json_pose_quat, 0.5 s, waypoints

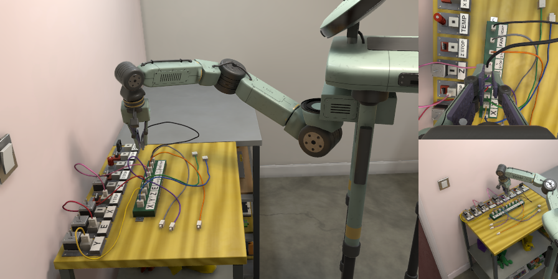R 789 150 176, 8 -24 -97, -93 -38 1, 12. Base. Camera 155 1284 754, 30 -86 -42, -95 -31 -5
{"arm": {"position": [0.789, 0.150, 0.176], "rotation": [0.078, 0.823, -0.553, 0.103], "gripper": 0.012}, "base": [0.000, 0.000, 0.000]}

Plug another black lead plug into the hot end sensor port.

{"arm": {"position": [0.902, 0.092, 0.126], "rotation": [0.186, 0.770, -0.556, 0.253], "gripper": 0.000}, "base": [0.001, -0.001, 0.001]}
